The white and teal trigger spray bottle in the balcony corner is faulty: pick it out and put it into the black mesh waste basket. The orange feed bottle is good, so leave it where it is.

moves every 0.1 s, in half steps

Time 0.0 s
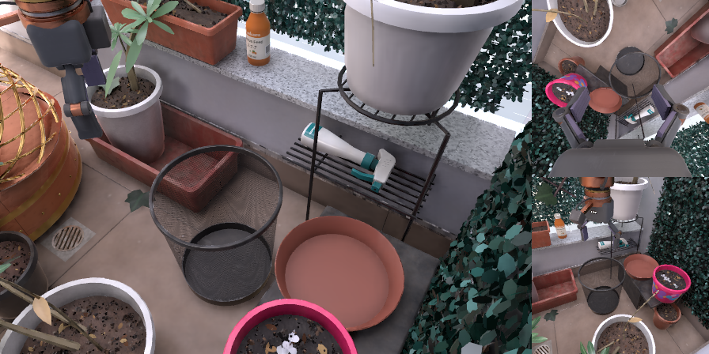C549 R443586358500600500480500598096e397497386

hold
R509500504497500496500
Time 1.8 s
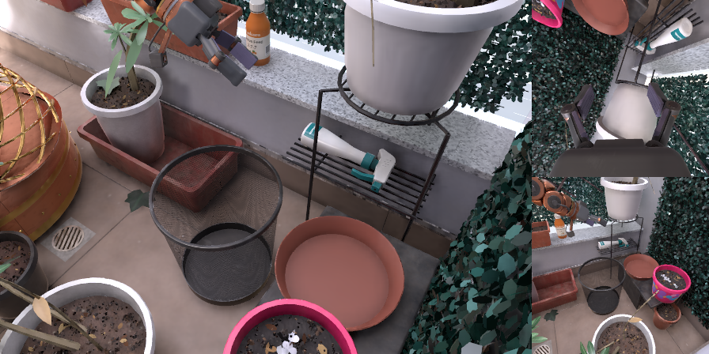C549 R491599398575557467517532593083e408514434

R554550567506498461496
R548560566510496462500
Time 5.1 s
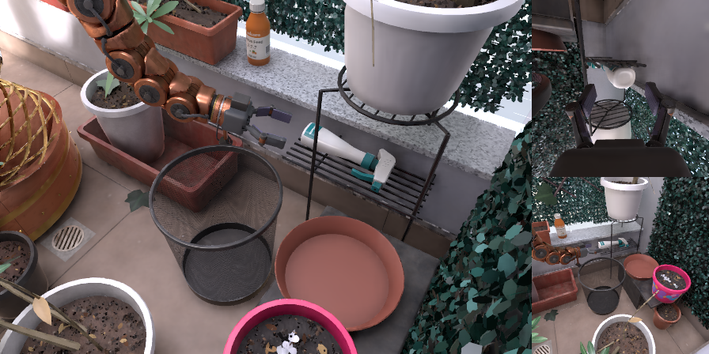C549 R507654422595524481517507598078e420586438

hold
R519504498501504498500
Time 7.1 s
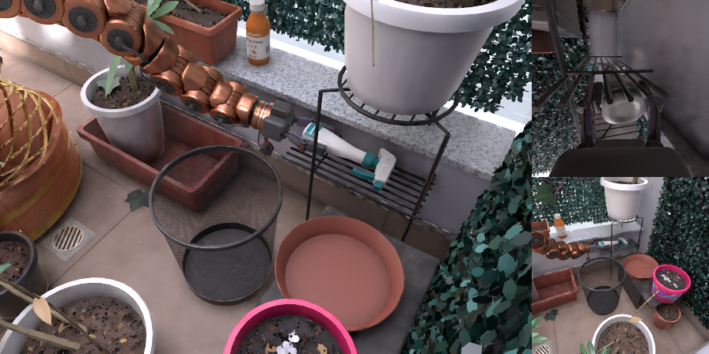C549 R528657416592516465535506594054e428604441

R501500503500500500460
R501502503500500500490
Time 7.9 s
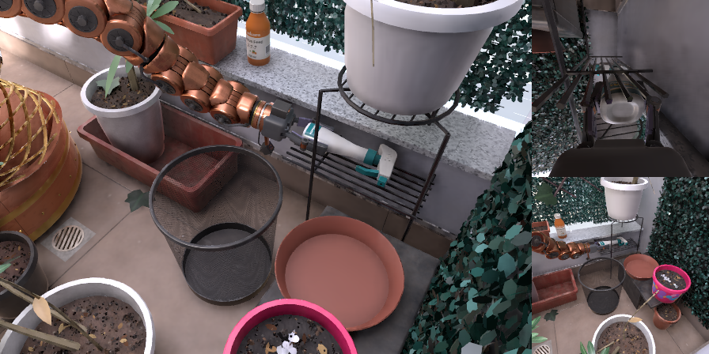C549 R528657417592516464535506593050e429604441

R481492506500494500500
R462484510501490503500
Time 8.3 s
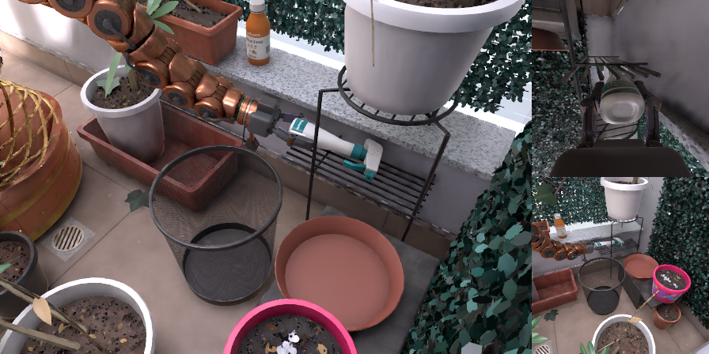C549 R519654418594522472527506596050e426594439

R436462509509486522500
R436460517509492527500
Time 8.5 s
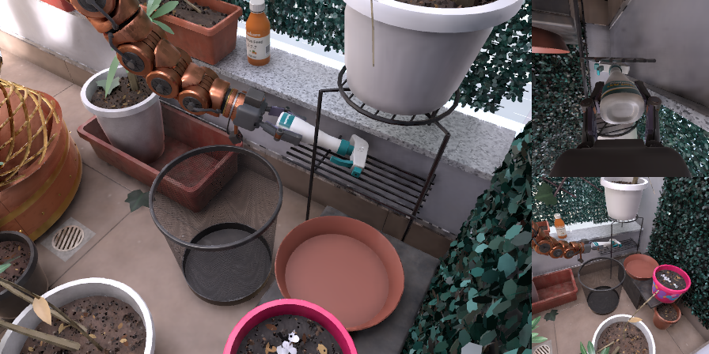C549 R512650420592532478522505598050e422583438

R438454532508498529500
R439452539511504532500
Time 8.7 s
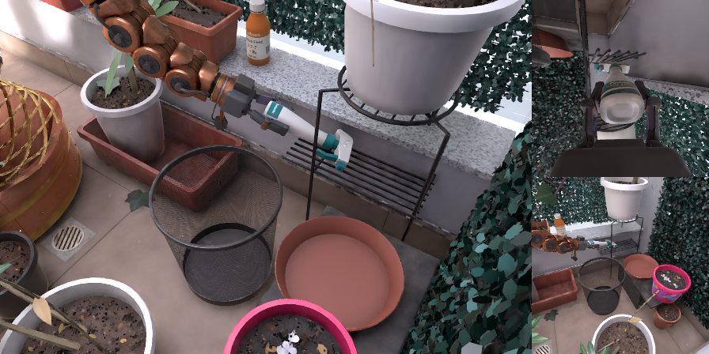C549 R505646423588542479521504598050e419571441

R443446543510504534500
R450436538510502534500
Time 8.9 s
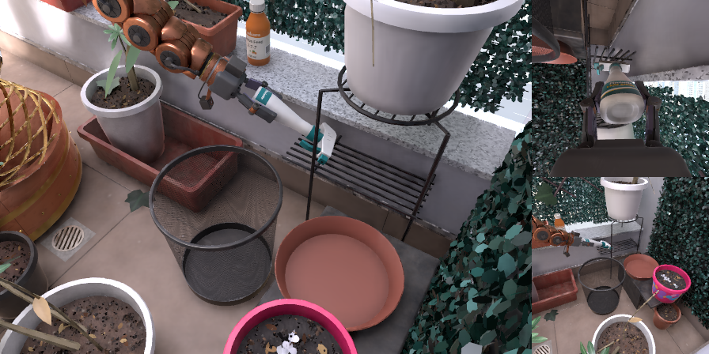C549 R499640427582554480522503597050e415559446

R455426523508498533500
R462416506508492533500
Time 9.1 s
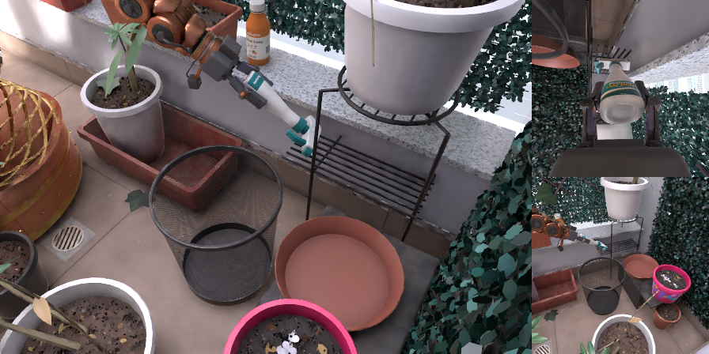C549 R494632429575564483521502598050e411548448

R472406484507484530500
R482404464506480528500
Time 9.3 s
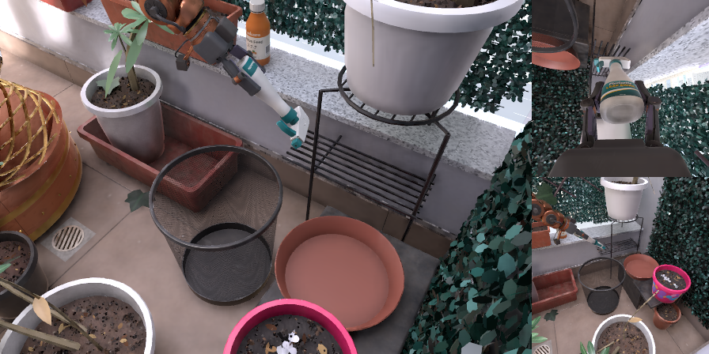C549 R491623427568573489514501599050e407537444

R484412441506484525500
R482428422505490522500
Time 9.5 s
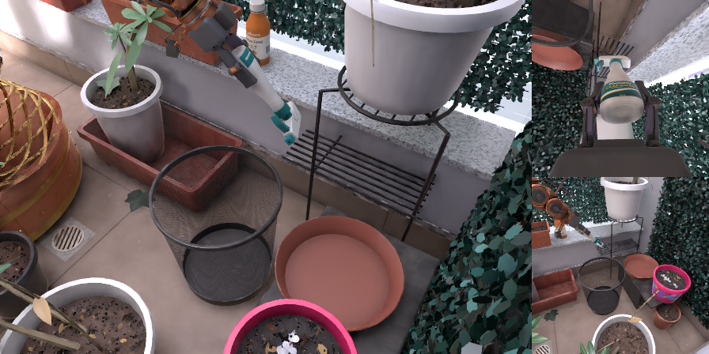C549 R489615421561579494509500600050e405528435

R481444408506500521500
R478460400505510522500
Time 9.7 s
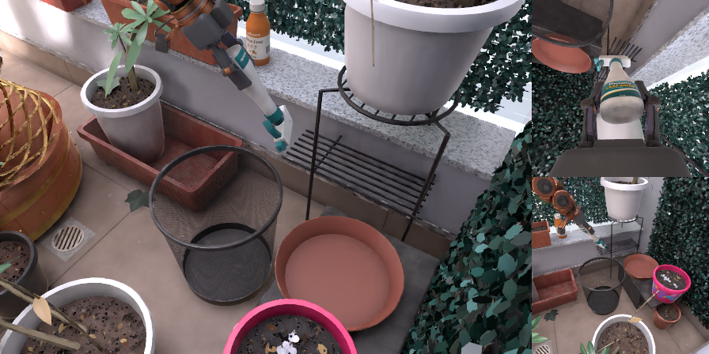C549 R487610411553584496510499599050e404524427

R478474396503516521500
R475482392504520520500
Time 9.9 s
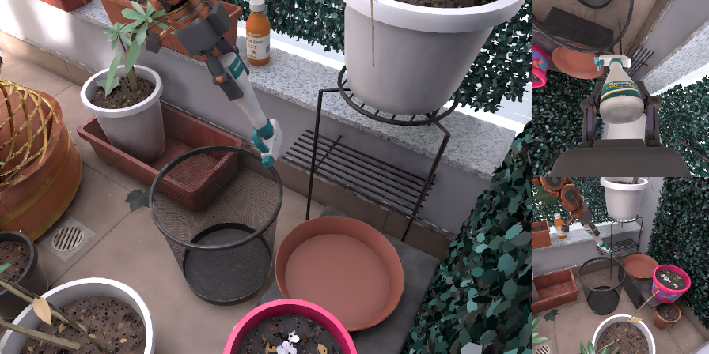C549 R484607400546589493517499599050e404523420

R478490396503522517500
R477498402503522517500
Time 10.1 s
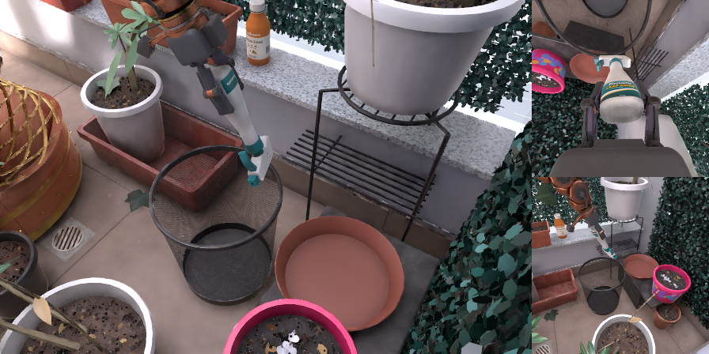C549 R482607389539592491525499597050e405524413

R481500421502520514500
R488496443500514509500
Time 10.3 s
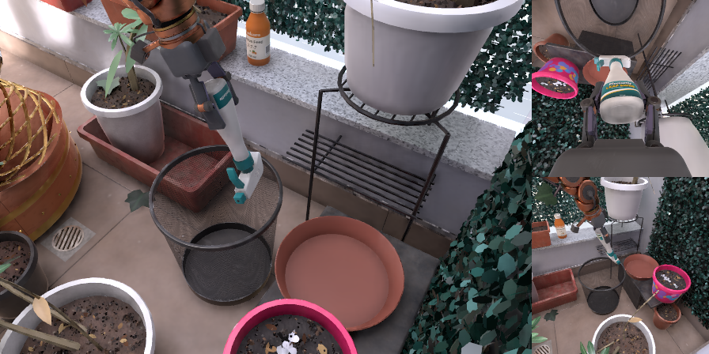C549 R480607381534594490532499595050e406526407

R493500470498508504500
hold
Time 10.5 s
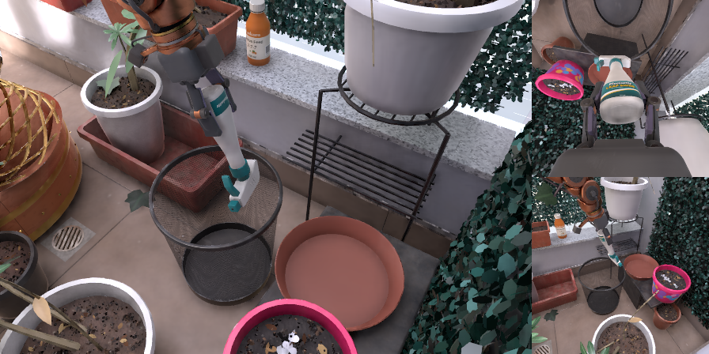C549 R479607379532594489534500594050e406527405

hold
R501518503503500504500
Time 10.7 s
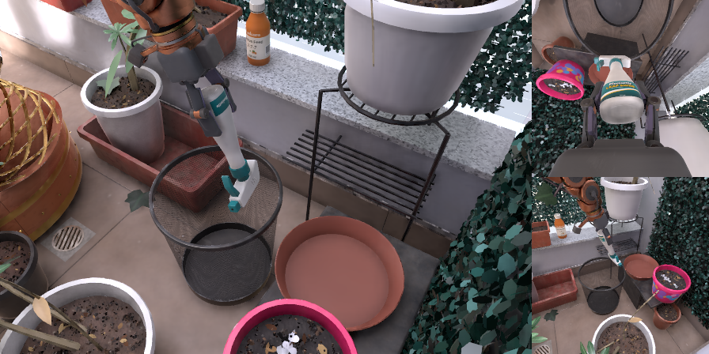C549 R479608379532594489534500594050e406527405

R500544504505500509500
R501572507506500514500
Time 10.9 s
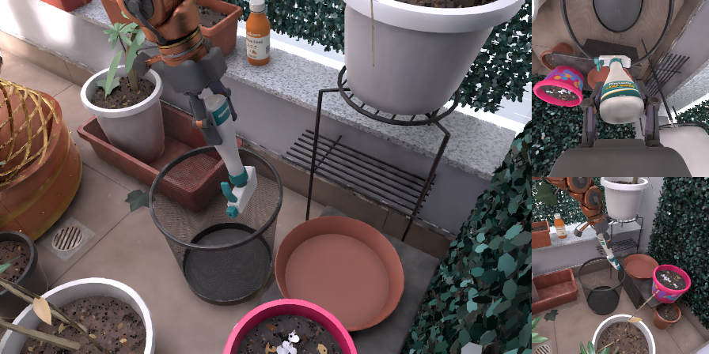C549 R479614379528596491534499594050e408530404

R503584508508500515500
R502600510509500518500
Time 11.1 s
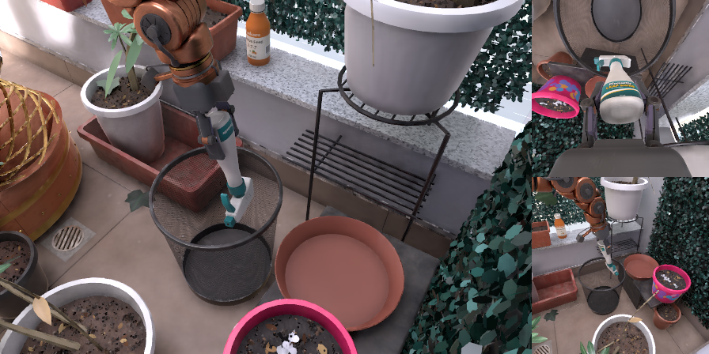C549 R479624380521598494534498594050e413538402

R502600510509500518500
R501602512507500517500
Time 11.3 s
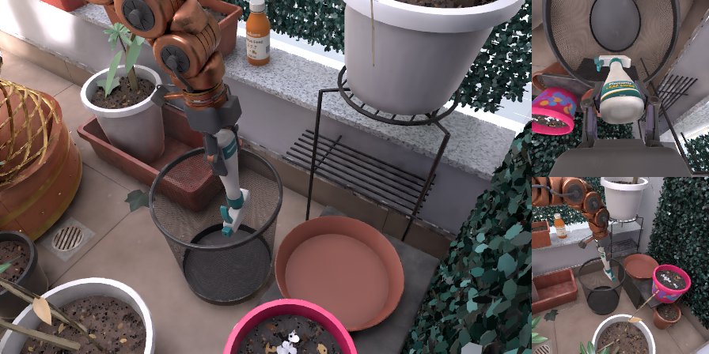C549 R480635381514599497534498594050e417547399

R500600509508500515500e529600477
R501602507507500512500
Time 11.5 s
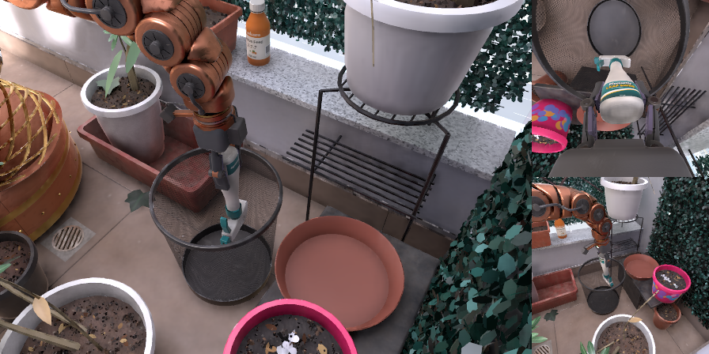C549 R480646382508600500534497594050e421558397

R499602506507500512500
R502600505505500509500
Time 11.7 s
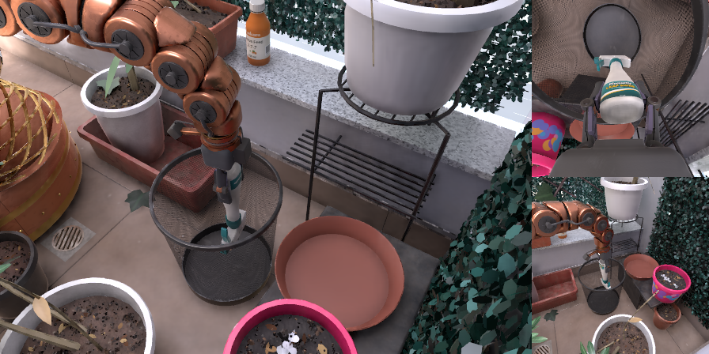C549 R480657383504600502534496594050e424570395

R499600502504500506500
R501600503
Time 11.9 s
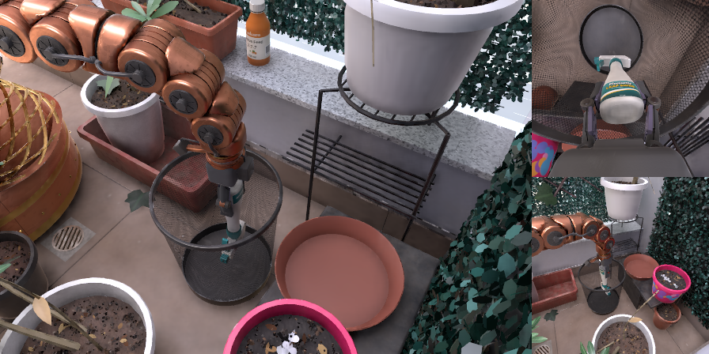C549 R480668383502600504534496594050e425581395

R499598502
R502580501
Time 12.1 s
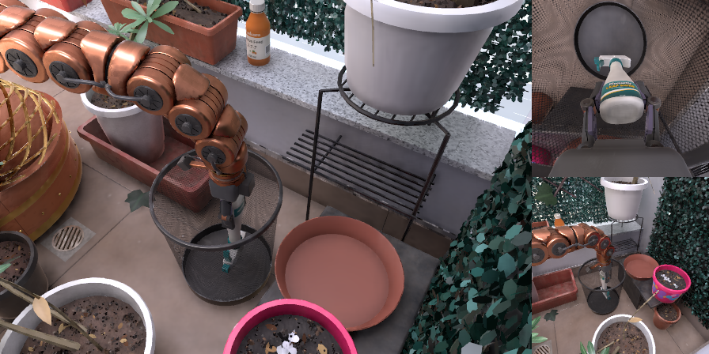C549 R480679383502600504534496594050e426590395

R500566500
R500550500e505550507
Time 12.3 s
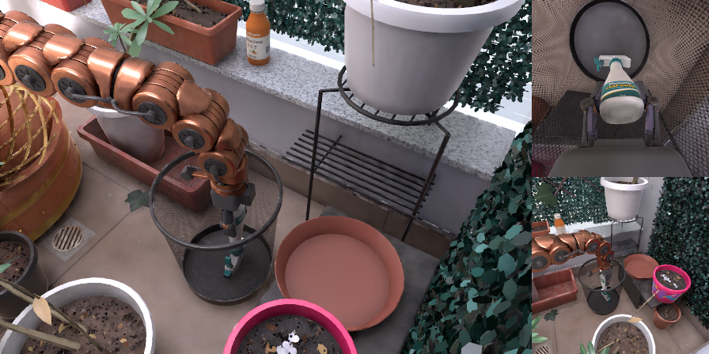C549 R480686383502600504534496594050e426598395

R497540501e506538510
R500518500e504518506
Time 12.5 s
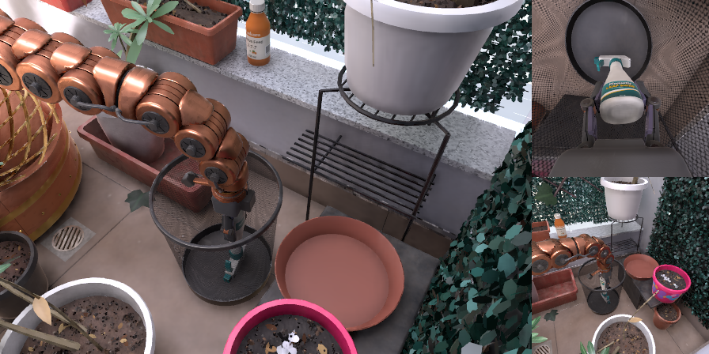C549 R480689383502600504534496594050e426602396

Re503506504
R498502499500500500500
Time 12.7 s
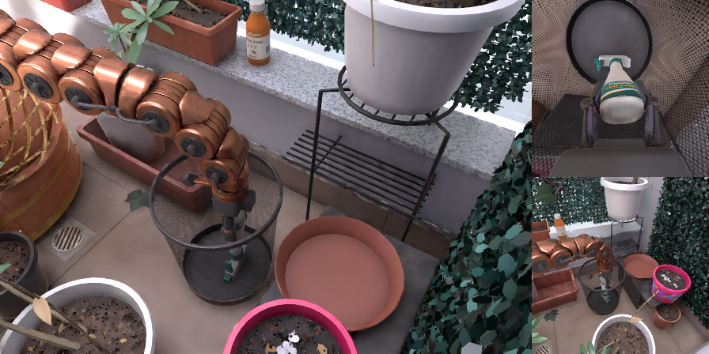C549 R480689383502600503534496594050e427603396

R498502499
R498504499502500501518
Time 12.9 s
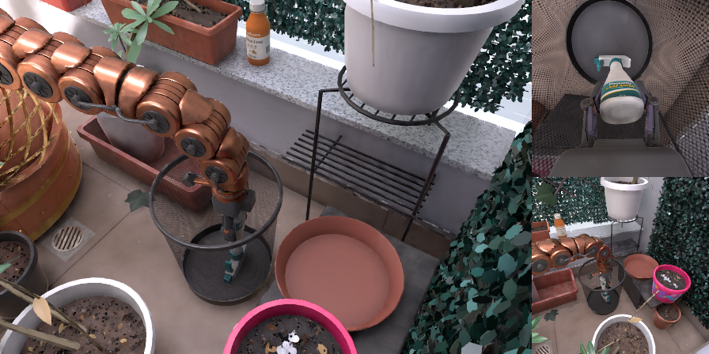C549 R480689383502600503534496594050e427603396

R498508499
R497506501
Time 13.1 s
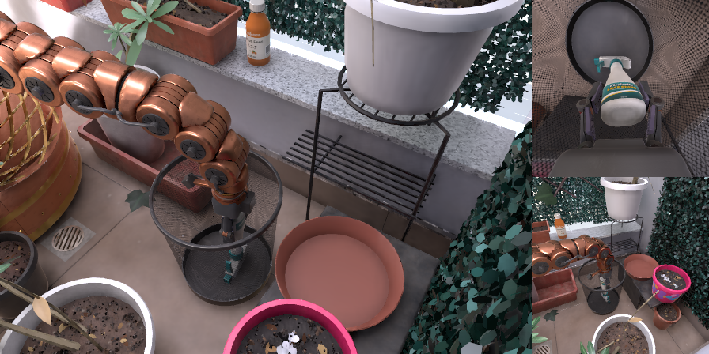C549 R480690383501600504534496594062e426604396

R499484502
R499460497500500500505
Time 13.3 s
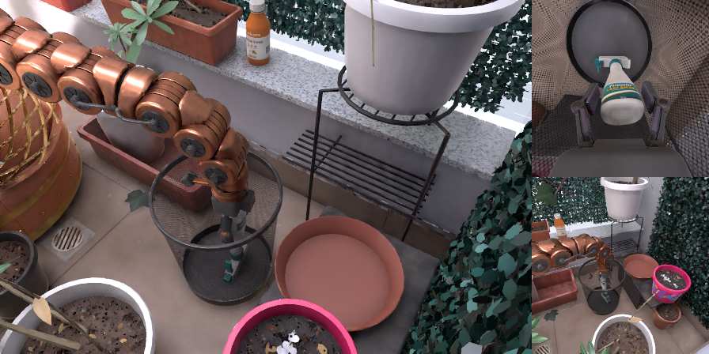C549 R480688383501600504534496594069e426602396

R499434497
R501414498500500500506
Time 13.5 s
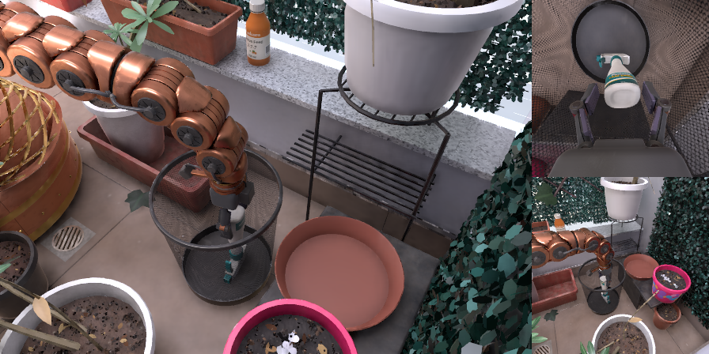C549 R480680383502600504534496594071e427595395

R500408500
R503402499500500500509
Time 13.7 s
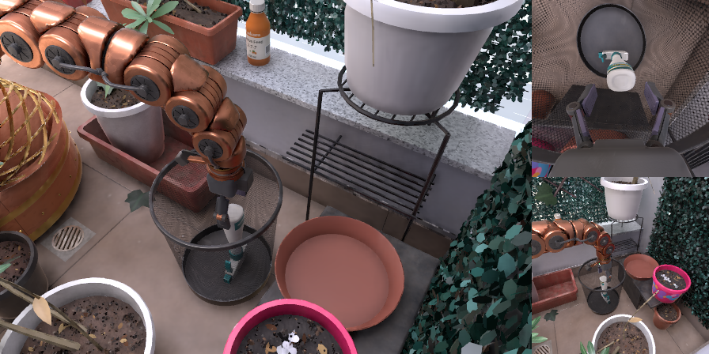C549 R480670383502600504534496594078e427585395

R500402500
R500402500499500502508
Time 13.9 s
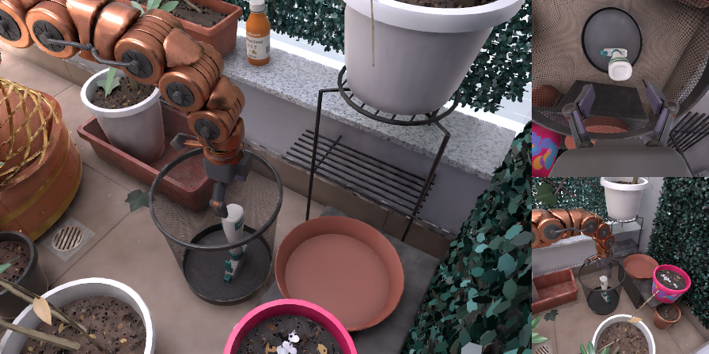C549 R479660383502600504534496594084e426576396

R502410501
R504416502500500500505
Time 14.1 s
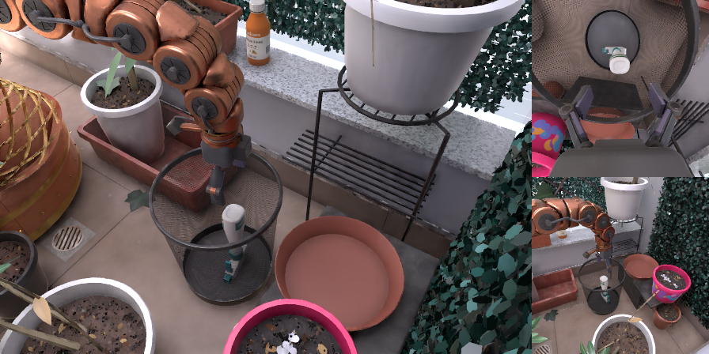C549 R480650383502600503534496594088e425569397

R502438501
R502458501501500503500
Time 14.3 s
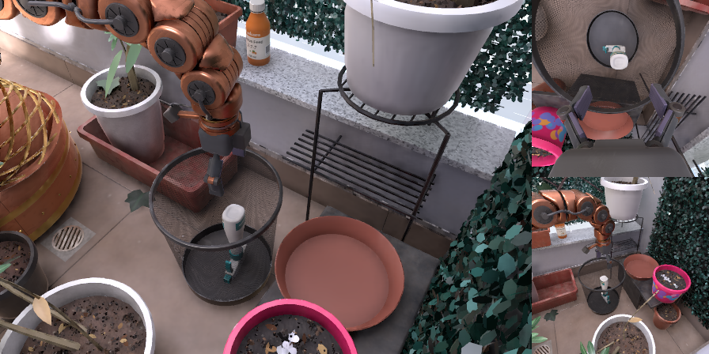C549 R479645383502600504535496594091e424564397

R502478501
hold
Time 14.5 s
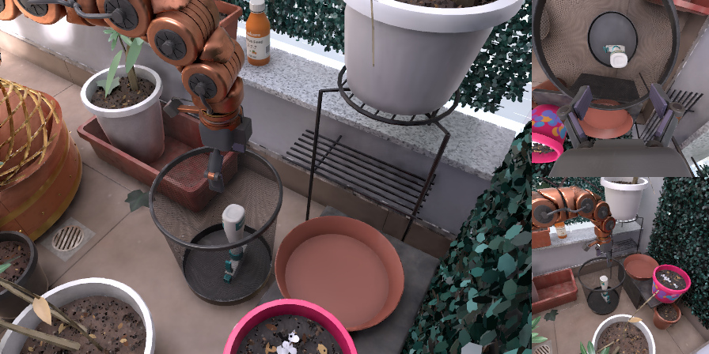C549 R480642383501600504535496594091e425563397

hold
hold
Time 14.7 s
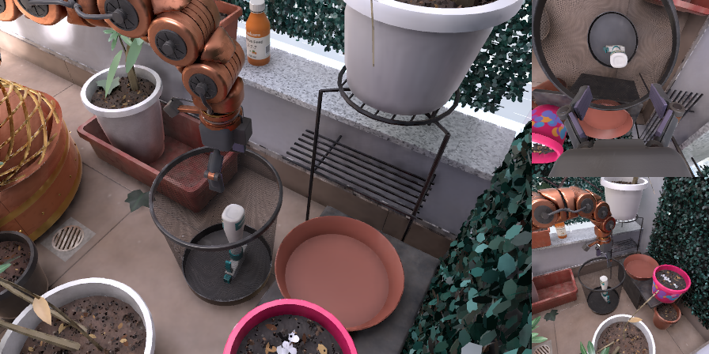C549 R480643383501600504535496594091e425563397

hold
hold
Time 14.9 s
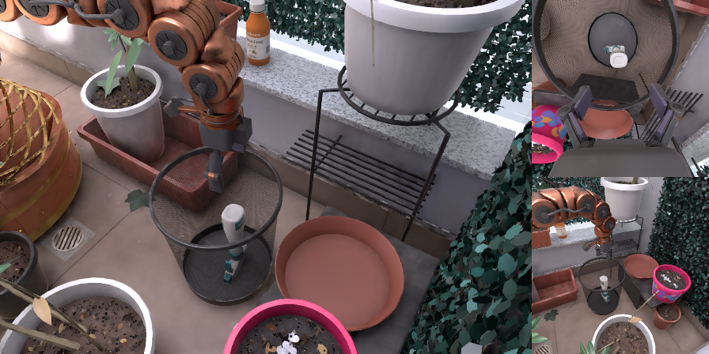C549 R480643383501600504535496594091e425563397

hold
hold
